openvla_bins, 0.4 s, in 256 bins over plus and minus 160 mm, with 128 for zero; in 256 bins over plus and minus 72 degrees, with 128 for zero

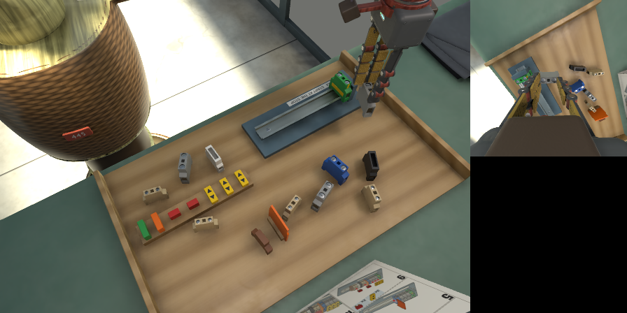R 256 -136 629, 6 52 85, 10 85 -52, 37. Camera 644, -5 -50 -87

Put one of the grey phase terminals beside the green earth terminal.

97 99 166 124 110 95 52
